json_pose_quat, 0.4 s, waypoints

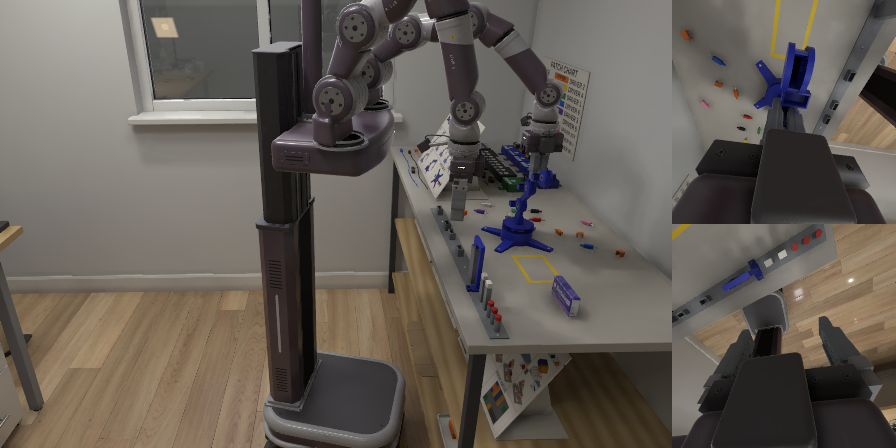R 344 -230 257, 0 0 -100, 0 -100 0, 94. L 545 89 233, 1 -1 -100, -96 -26 0, 9. Base. Camera 344 -1365 725, -22 88 -42, 97 24 -1
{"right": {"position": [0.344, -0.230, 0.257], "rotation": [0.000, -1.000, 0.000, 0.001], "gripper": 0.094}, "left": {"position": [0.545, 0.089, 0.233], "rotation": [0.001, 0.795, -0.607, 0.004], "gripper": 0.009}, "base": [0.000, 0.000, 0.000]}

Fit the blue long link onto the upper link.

{"left": {"position": [0.544, 0.090, 0.223], "gripper": 0.000}, "base": [0.000, 0.000, -0.001]}
